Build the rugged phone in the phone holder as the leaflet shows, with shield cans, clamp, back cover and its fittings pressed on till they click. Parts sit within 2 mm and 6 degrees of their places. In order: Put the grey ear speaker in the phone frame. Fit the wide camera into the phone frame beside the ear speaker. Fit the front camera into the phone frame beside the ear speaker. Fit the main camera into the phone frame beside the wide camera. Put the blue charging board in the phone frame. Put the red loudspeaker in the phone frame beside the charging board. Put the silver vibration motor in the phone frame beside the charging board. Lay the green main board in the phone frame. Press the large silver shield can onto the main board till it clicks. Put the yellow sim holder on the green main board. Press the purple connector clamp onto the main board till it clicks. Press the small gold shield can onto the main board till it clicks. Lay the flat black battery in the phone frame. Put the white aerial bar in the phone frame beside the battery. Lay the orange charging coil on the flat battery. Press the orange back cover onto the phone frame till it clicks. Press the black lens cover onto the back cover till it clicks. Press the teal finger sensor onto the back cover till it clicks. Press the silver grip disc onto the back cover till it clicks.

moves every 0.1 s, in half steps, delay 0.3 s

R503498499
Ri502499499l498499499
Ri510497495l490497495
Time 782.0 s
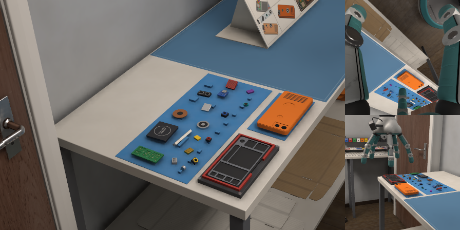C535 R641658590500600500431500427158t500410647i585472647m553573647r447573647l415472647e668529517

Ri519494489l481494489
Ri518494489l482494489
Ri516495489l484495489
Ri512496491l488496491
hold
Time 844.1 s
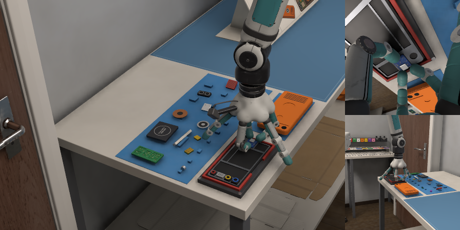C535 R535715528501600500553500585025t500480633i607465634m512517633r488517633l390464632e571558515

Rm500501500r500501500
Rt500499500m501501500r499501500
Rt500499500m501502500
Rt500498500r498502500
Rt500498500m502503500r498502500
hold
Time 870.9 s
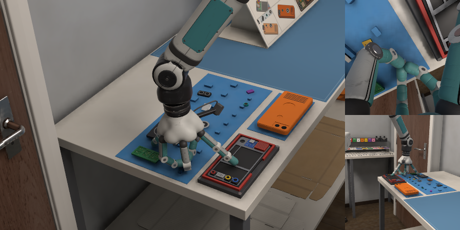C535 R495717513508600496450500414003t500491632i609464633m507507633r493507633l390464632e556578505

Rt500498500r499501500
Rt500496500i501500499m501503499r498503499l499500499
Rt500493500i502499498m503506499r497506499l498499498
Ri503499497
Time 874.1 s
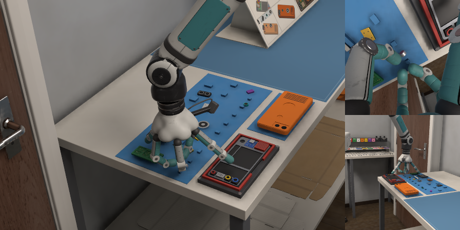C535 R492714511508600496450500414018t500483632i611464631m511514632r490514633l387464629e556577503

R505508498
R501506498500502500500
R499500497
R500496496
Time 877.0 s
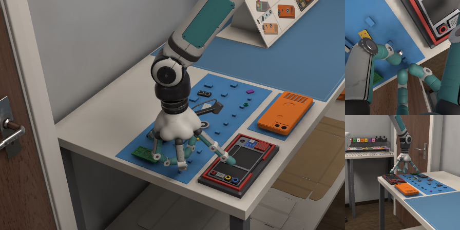C535 R493713510505600497445500417018t500483632i611464631m511514632r490514633l387464629e558574502

hold
Rt500502505
Rt500500503
hold
Rt500499502
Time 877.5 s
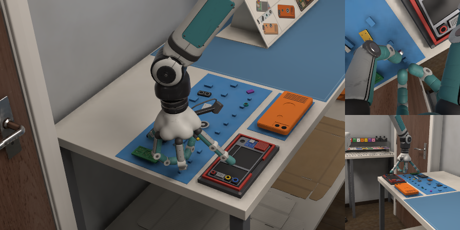C535 R493713510505600497445500417017t500484638i611464631m511514632r490514633l387464629e558574502

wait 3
R505506502
R509514504
R507516503
R504512502
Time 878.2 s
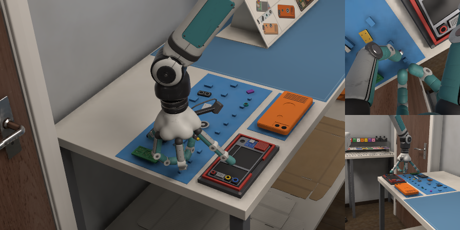C535 R493713510505600497445500417018t500484641i611464631m511514632r490514633l387464629e558574502

R501506498
R499498497
R500494496
R500494496
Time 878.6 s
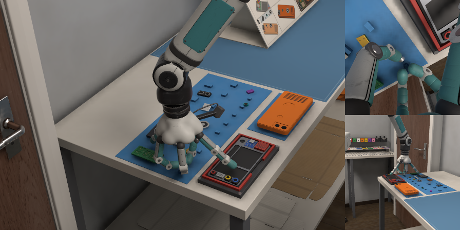C535 R494716511505600497445500417018t500484641i611464631m511514632r490514633l387464629e557576503

R500494496
R500494496
R500496496
R500496496
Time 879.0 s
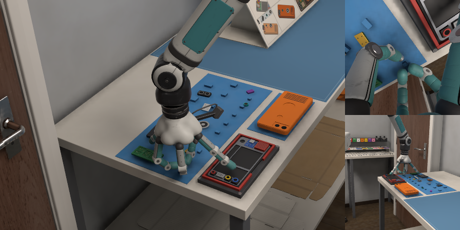C535 R493716510505600497444500417018t500484641i611464631m511514632r490514633l387464629e557576502

R500496496
R502494496
R501492498
R500488500
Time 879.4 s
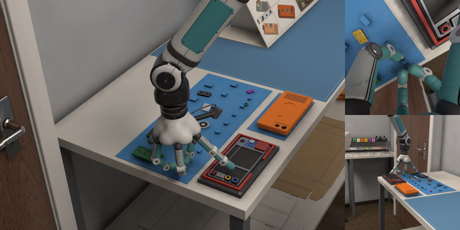C535 R492715509505600497444500417018t500484641i611464631m511514632r490514633l387464629e556576502

R497488503
R496488505
hold
hold
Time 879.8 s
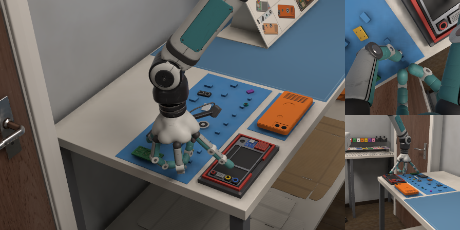C535 R492714509505600497445500417018t500484641i611464630m511514632r490514633l387464629e557576501

hold
R510504502498500499500
R515510505
R514512504
R507512503
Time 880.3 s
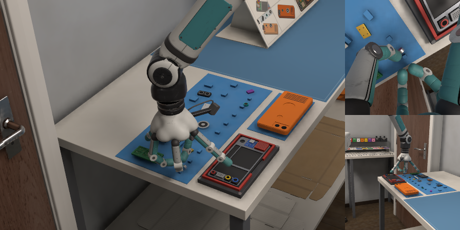C535 R491713509505600497445500417018t500484641i611464630m511514632r490514633l387464629e557575502

R505510502
R504508502
hold
R501498498
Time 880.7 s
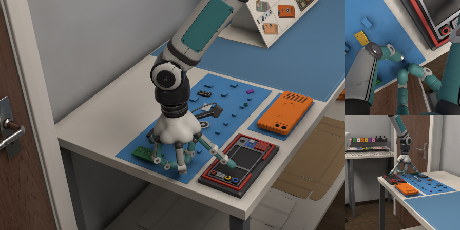C535 R493716510506600496445500417018t500484641i612464630m511514632r490514633l387464629e556577503

hold
hold
hold
hold
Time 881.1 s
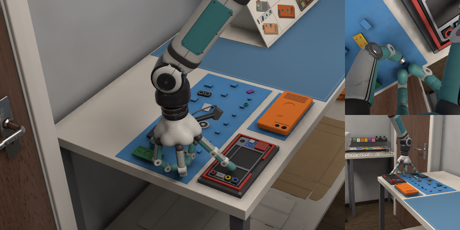C535 R493717510506600496445500417018t500484641i612464630m511514632r490514633l387464629e556578503

hold
hold
R501496498
hold
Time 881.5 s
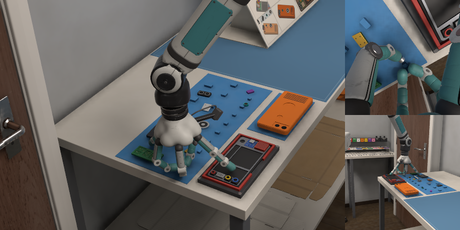C535 R493717510506600496445500417018t500484641i612464630m511514632r490514633l387464629e556578503

hold
hold
hold
R503496499
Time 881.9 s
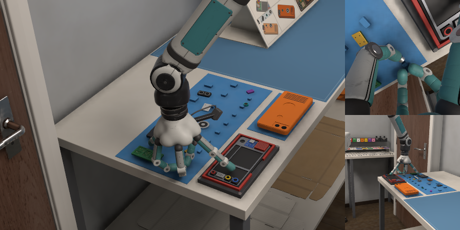C535 R492717510506600496445500417018t500484641i612464630m511514632r490514633l387464629e556578502

R501496498
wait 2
R503496499
hold
R501496498
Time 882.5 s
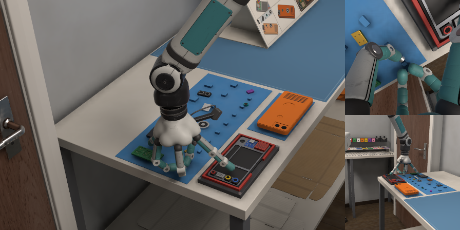C535 R492717510506600496444500417018t500484641i612464630m511514632r490514633l387464629e556578502

hold
R503498499
hold
hold
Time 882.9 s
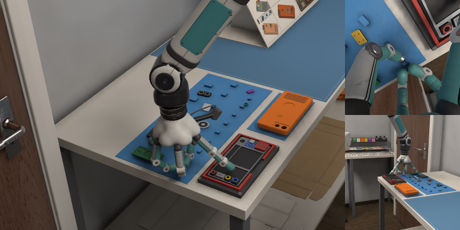C535 R492716509506600496444500417018t500484641i612464630m511514632r490514633l387464629e556577502

hold
R505494504498502499500t500504493m496496500r503496500
R507492508497504497500t500504492
hold
Rm499498500
hold
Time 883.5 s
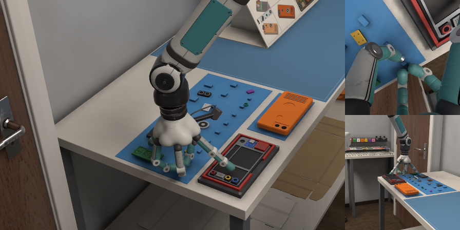C535 R492716509506600496444500417016t500485639i612464630m510513632r490513633l387464629e556577502

hold
R502502501
R502504501
R503504499
R503504499
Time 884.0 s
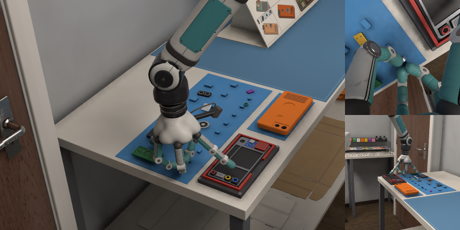C535 R493716510507600495443500418009t500488633i612464630m508510633r492510633l387464629e556577503

R502502496
R500498496
R501498494
R501498494
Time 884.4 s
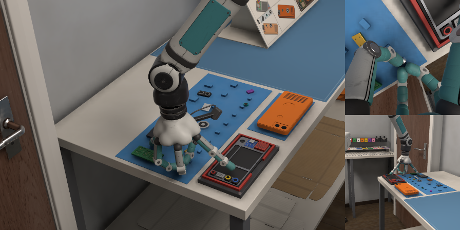C535 R493717510507600495443500418008t500488633i612464630m508510633r492510633l387464629e556579503

R500498496
R499498497
R501496498
hold
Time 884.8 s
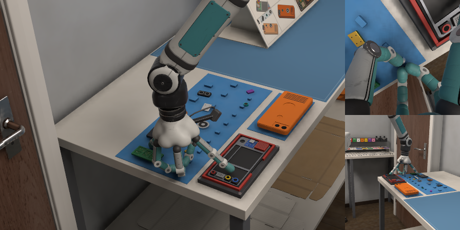C535 R492717509507600495443500418008t500488633i612464630m508510633r492510633l387464629e556579502

R501496498
R501496498t500501499
hold
hold
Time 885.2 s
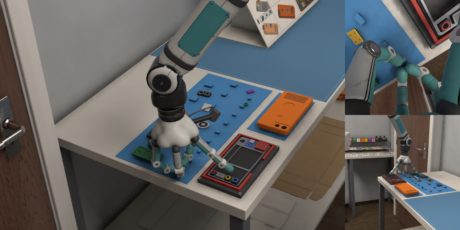C535 R492717508507600495443500418009t500487633i612464630m508510633r492510633l387464629e555579502

R503498499
hold
hold
hold
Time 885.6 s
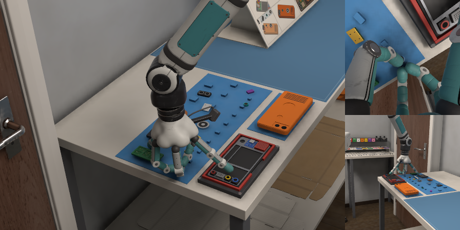C535 R491717508507600495443500418008t500488632i612464630m508510633r492510633l387464629e555579502

hold
R504496500t500497501m501502500r499502500
R504494502t500494501m502504500r498504500
R504494502
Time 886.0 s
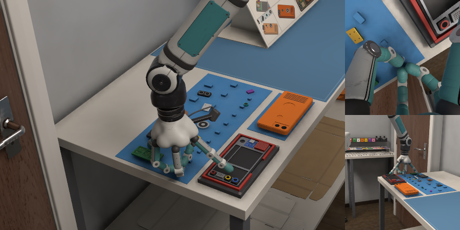C535 R491717508507600495443500418008t500488632i612464630m508510633r492510633l387464629e555579502

R505492502t500497500
R505488504502498505500m501501500r499501500
R503486508507496510500
R503484508507496510500
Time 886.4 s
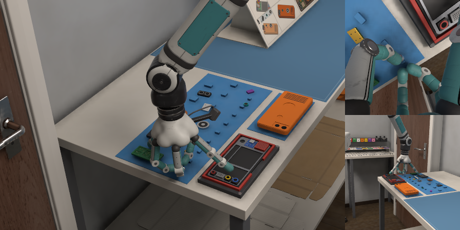C535 R492716508507600495443500418016t500483633i612464630m509513632r491513633l387464629e556578502

R505488504506498507500
R504492502
hold
R502498501499500502500
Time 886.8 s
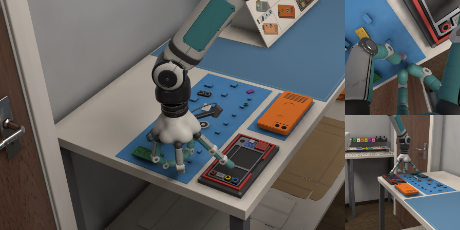C535 R492714510502600498445500417018t500483633i612464630m510514633r490514633l387464629e557574502

hold
hold
R503498499500482500500
R503498497500460500500
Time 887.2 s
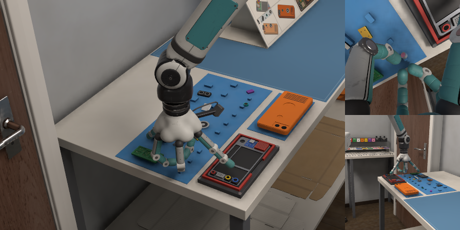C535 R492713510500600499445500416018t500483633i612464630m510514633r490514633l387464629e558573501

R503498497500434500500
R504498495500416500500
R504498495502408501500
R504500495502410501500
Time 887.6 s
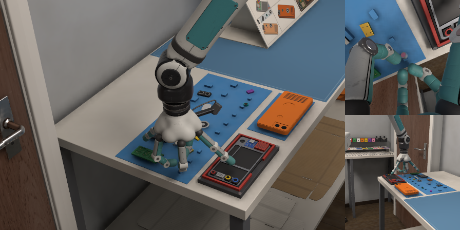C535 R492713510500600499458499409018t500483633i612464630m510514633r490514633l387464629e558573501

R503502497500428500500
R503502497500450500500
R503500499500474500500
hold
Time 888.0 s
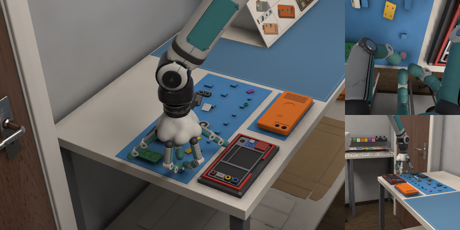C535 R492713509501600500523500403018t500482633i612464630m510514633r490514633l387464629e558573500

hold
R505504502499500502500
R507512503
R505514502
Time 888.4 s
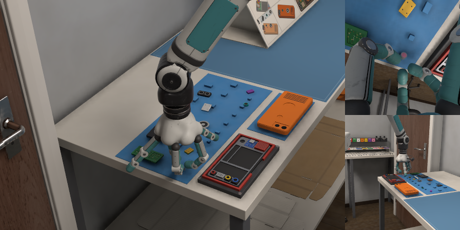C535 R492714508501600500546500411018t500482633i612464630m510514633r490514633l387464629e558573500

R504510500
R505504498
R507498494
R507496494
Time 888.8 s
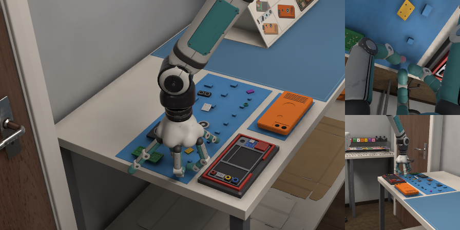C535 R493716509500600500546500411018t500482633i612464630m510514633r490514633l387464629e557575501

R507498494
R506498496
R507498494t500501500
R508498493
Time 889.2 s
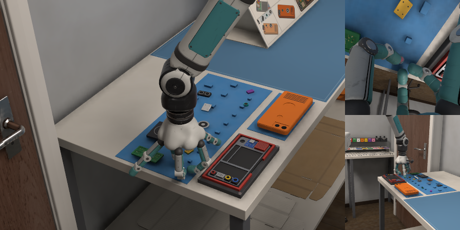C535 R494717508500600500546500411018t500482633i612464630m510514633r490514633l387464629e557575500

R506500492
R504500491
R503496493
R503492497
